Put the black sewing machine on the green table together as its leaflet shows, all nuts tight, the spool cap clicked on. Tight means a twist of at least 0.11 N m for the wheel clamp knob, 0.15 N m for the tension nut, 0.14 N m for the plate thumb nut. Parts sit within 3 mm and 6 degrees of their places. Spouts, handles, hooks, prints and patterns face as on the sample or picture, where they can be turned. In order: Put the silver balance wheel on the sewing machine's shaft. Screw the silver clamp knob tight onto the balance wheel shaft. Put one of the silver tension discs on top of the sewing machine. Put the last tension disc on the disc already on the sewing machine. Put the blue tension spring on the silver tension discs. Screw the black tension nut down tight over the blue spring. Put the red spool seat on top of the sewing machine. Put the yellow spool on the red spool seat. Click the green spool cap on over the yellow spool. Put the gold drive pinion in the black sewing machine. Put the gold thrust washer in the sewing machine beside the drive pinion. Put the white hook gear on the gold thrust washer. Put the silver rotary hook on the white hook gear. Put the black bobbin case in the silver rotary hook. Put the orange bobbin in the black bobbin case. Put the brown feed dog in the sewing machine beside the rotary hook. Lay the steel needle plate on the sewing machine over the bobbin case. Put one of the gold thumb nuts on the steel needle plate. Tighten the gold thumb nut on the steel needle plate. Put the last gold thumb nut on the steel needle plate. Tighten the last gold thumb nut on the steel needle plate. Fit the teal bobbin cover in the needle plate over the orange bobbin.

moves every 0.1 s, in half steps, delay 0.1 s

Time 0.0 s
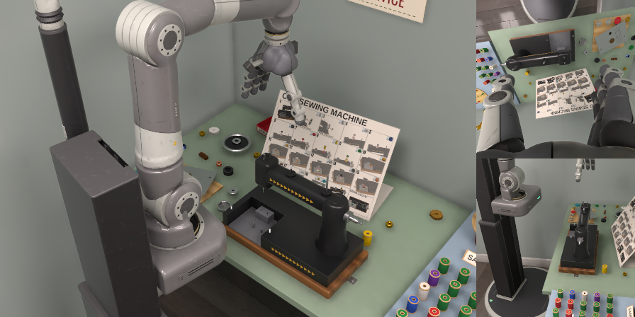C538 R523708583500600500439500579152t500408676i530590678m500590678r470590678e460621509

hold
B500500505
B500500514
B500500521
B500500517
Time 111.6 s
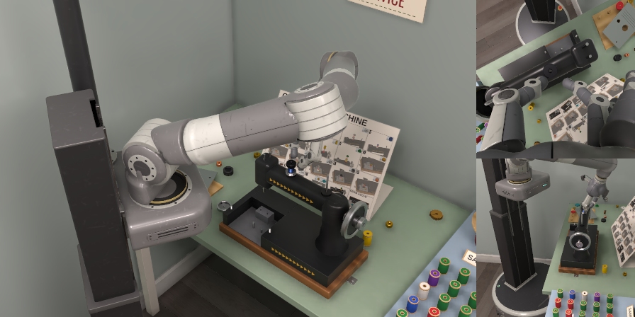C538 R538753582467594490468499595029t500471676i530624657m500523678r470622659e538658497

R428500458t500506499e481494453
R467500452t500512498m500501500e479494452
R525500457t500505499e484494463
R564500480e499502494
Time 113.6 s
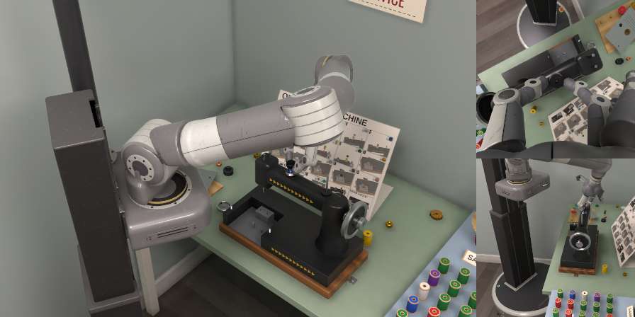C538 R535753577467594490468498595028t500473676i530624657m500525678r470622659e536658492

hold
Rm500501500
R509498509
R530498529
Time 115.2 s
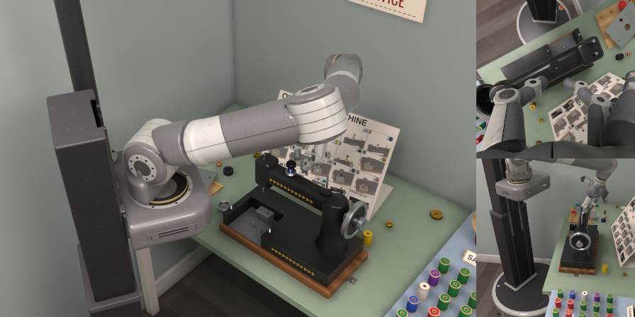C538 R541753581466594490468498595028t500473676i530624657m500524678r470622659e537659495

R427498487e488492474
R428500458t500506499m500501500e481492453
R467500452t500511498e479492450
R525500457t500505499m500501500e485496465
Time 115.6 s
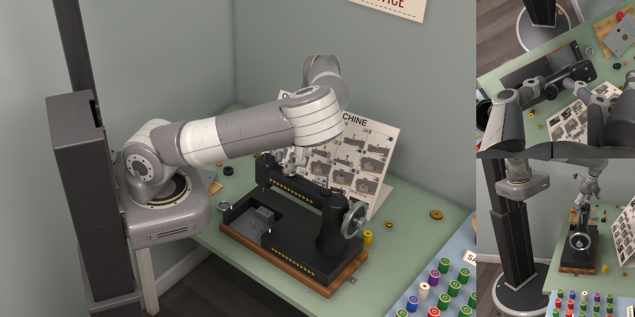C538 R527753576467594490468499595031t500470677i530624657m500524678r470622659e535657492

R562502479t500502499e497502493
R573500513e514508528
R568500543m500491498e523510548
R530502551t500499500m500485497e523510550
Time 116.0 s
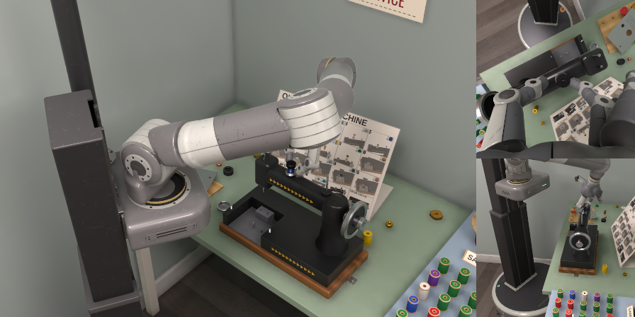C538 R539752575467594491468498595036t500474676i530624657m500533680r470622659e535657490

R477500543m500494499e513506532
R434498518m500499500e499498504
R427500487m500501500e488492474
R428500458t500506499e481494453
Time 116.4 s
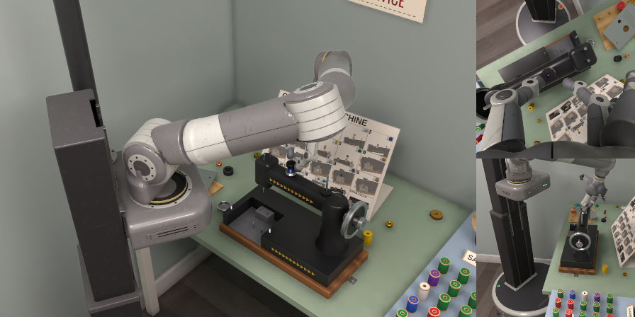C538 R535753581468594490468499595037t500464677i530624657m500524678r470622659e537658496

R467500452t500511498e479494450
R525500457t500505499e483494465
R564500480t500502500e499502494
R572500515e516508529
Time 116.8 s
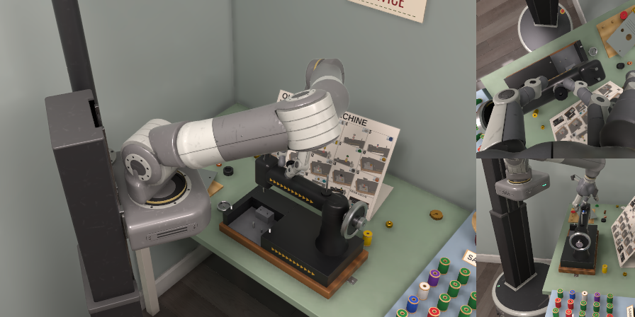C538 R532753572467594491468498595031t500473676i530624657m500527679r470622659e533657487

R568502543t500499500e523508548
R528502551m500485497e521510550
R477500543m500494499e513508532
R434498518m500499500e499498504
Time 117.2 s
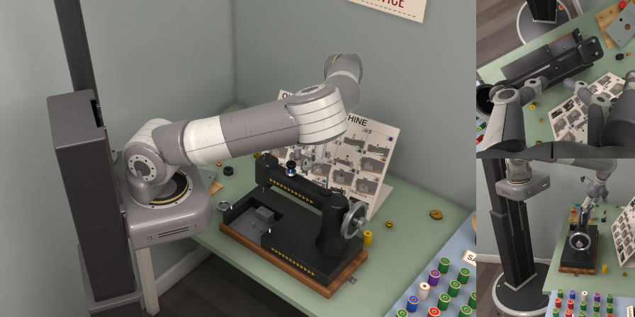C538 R541753581466594490468498595028t500473676i530624657m500524678r470622659e537659495

R427498487e488492474
R430500459t500507499e481492453
R467500452t500511498m500501500e479492450
R525500457t500505499e484494463
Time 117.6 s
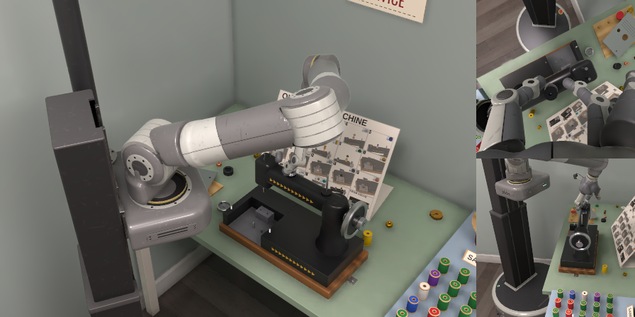C538 R527753576467594490468499595030t500470676i530624657m500524678r470622659e535657492

R564502480t500501500e497500493
R575500514e516510529
R566500543m500491498
R528502551m500485497
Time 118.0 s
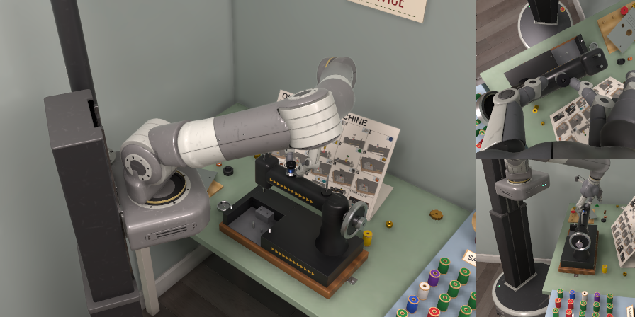C538 R539752575467594491468498595037t500473676i530624657m500533680r470622659e535658490

R477500543m500494499
R436500518m500499500e500498502
R427500487m500501500e490496474
R430500459t500506499e481496451
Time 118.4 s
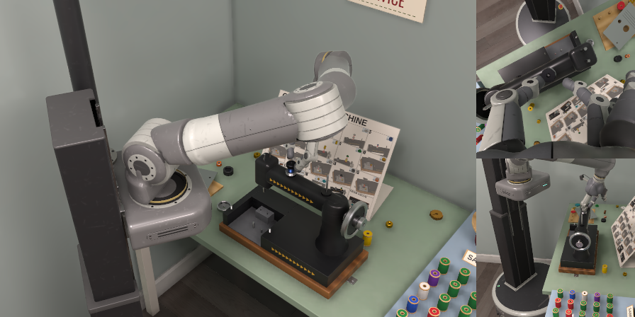C538 R535753581468594490468499595037t500464677i530624657m500524678r470622659e537658496

R467500452t500511498e478492448
R523500457t500505499e485496465
R562500479t500501500e499502494
R574500516e516508529
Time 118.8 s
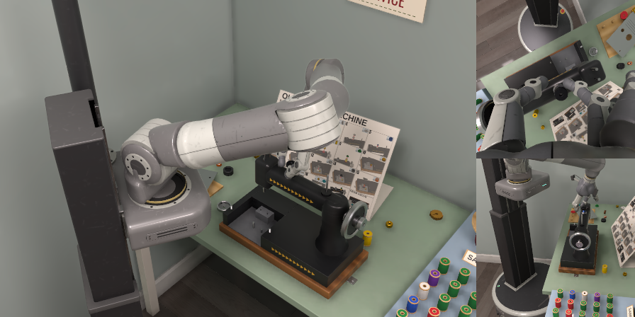C538 R532753572467594491468498595031t500473676i530624657m500527678r470622659e533657487

R560502534e518508539
R501504522m500485497e507502519
R458500508e500498502
R467496503m500498500e499498496
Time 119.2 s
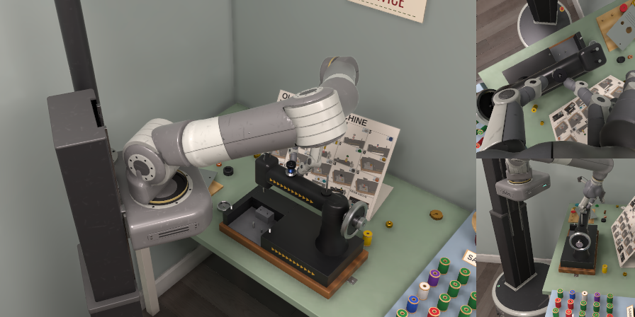C538 R537753577466594490468498595030t500473676i530624657m500526678r470622659e536658492

hold
hold
Rm500501500
Rt500505500m500499500r500503498
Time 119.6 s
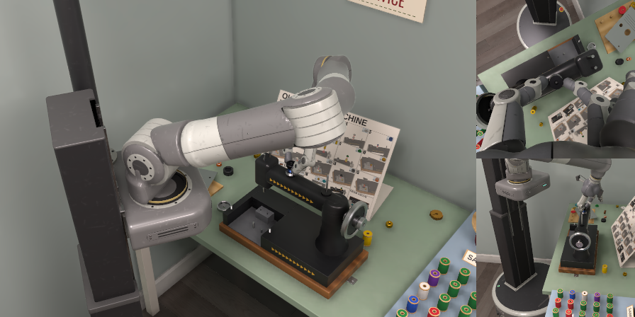C538 R535753577467594490468498595029t500473676i530624657m500525678r470622659e536658492

Rm500499500
R500500500t500505500
Rt500504499m500494498r500501499
Rt500513495i500495505m500478492r500495504
Rt500523490i500493506m500464483r500493506
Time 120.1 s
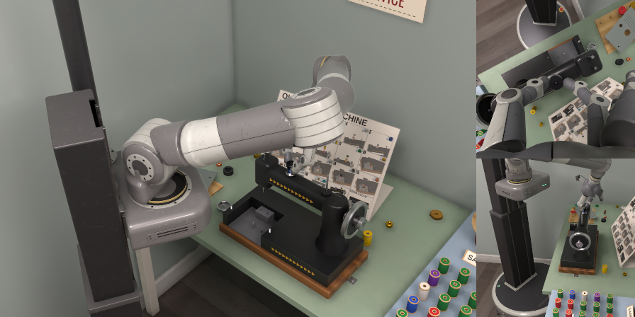C538 R535753577467594490468498595025t500476676i530624657m500524678r470624657e536658492

Rt500526488i500493506m500461480r500492506
Rt500527488i500492506m500460480r500492506
Ri500492506r500492506
Ri500492506r500492505
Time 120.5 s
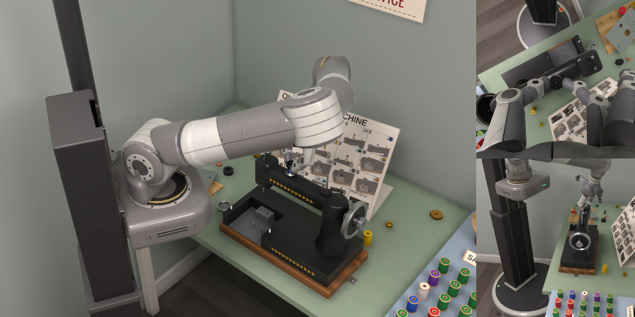C538 R535753577467594490468498595021t500478675i530617664m500522677r470616664e536658492

Ri500492505m500461480r500492505
Ri500492505r500492505
Ri500494504r500492505
Ri500494503r500492504
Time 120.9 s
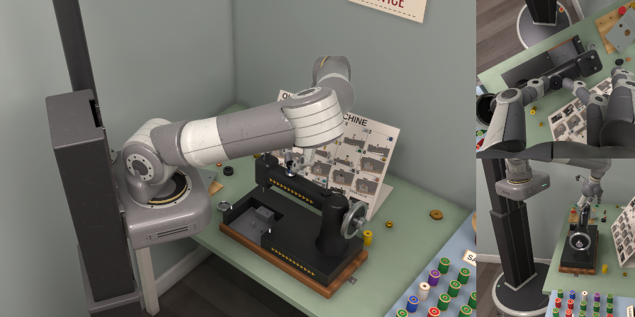C538 R535753577467594490468498595021t500478675i530606671m500522677r470606671e536658492

Ri500496502r500493504
Rr500494503
Ri500497501
hold
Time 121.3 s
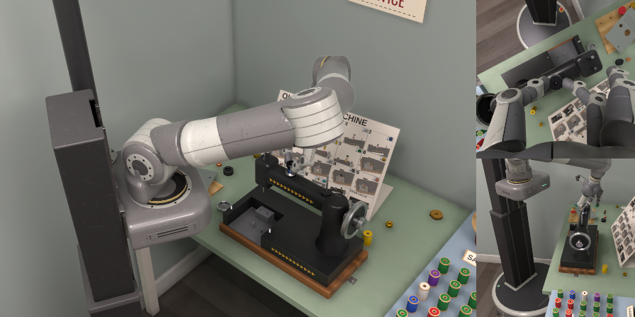C538 R535753577467594490468498595021t500478675i530601674m500522677r470597676e536658492

R500498500500502500500i500497501
R502498500500516500500i500496501
R502498498500530500500
R500498498500536500500
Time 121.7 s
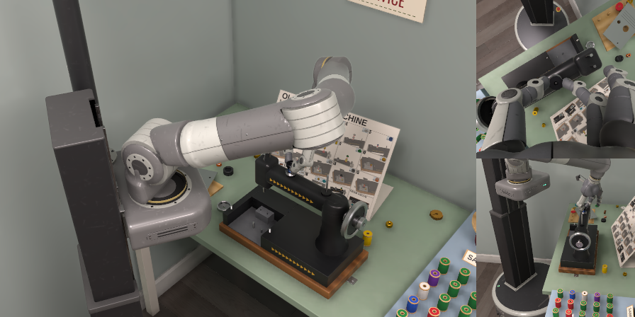C538 R535753577466594493476498597021t500478675i530595676m500522677r470595676e536658491

R500498498500538500500
R502496498500538500500e489510464
R502496498500538500500
R502498498500538500500
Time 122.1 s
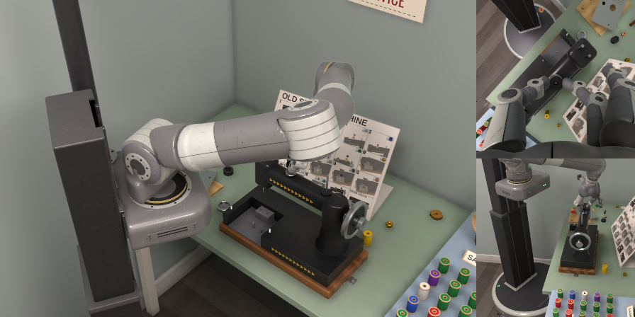C538 R535753577466594503505499600021t500478675i530594676m500522677r470595676e534660484

R500498498500536500500
R502496498500536500500e487508468
R502496498500538500500
R501498496500538500500
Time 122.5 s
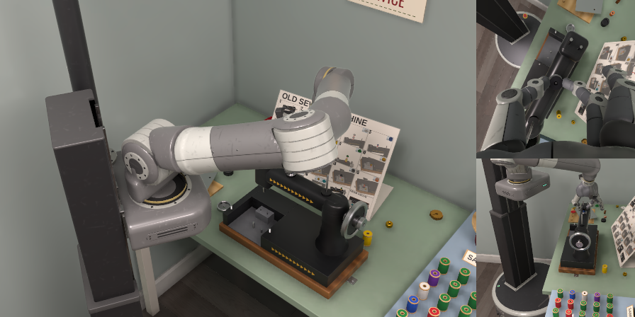C538 R534753576468594512532499595021t500478675i530594676m500522677r470595676e531661477

R503498496500536500500
R502496498500524500500
hold
hold
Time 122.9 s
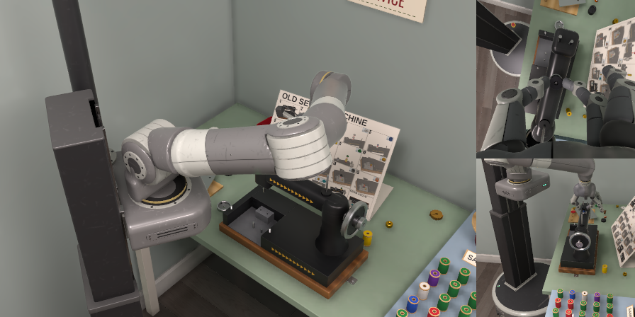C538 R534753576471594519552499586021t500478675i530594676m500522678r470595676e528661472

Rt500521491m500468485
Rt500508497m500487496
Rt500499500m500501500
Rt500498500m500502500
Rt500498500m500503500
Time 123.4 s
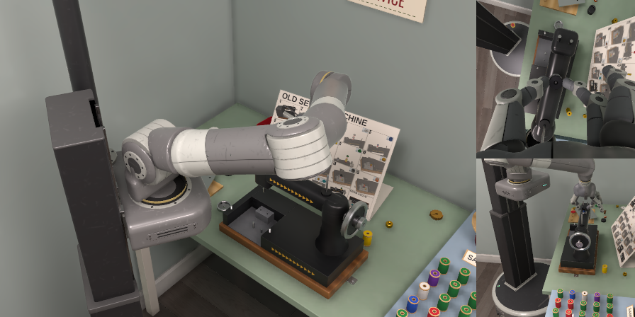C538 R535753576471594519552499586025t500476676i530594676m500524678r470595676e528661472

R500500500t500498500
Rt500498500i500504498r500504498
hold
Ri500512494r500512494
Rt500499500i500515492r500517490
